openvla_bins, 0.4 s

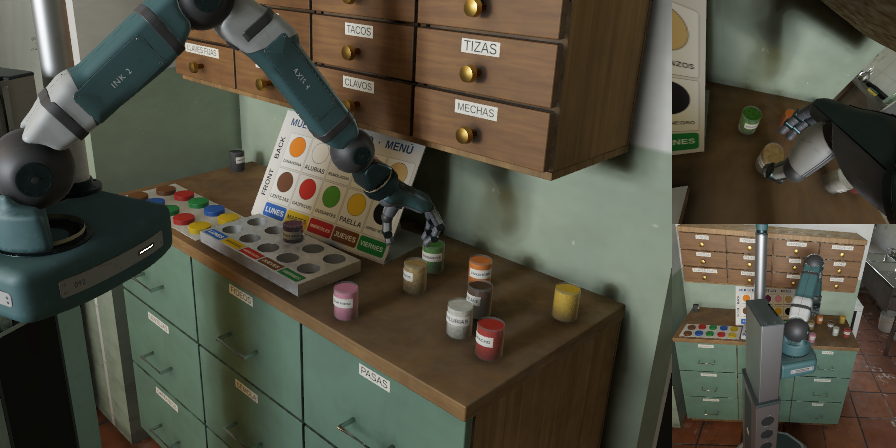R 137 26 1358, -1 80 60, 99 -6 10, 54, tips 15 12 124, 21 81 125, 4 82 125. Base. Camera 1500, 0 -92 -38

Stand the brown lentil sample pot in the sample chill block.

184 151 89 144 167 146 144 128 128 128 128 128 128 128 128 128 128 128 128
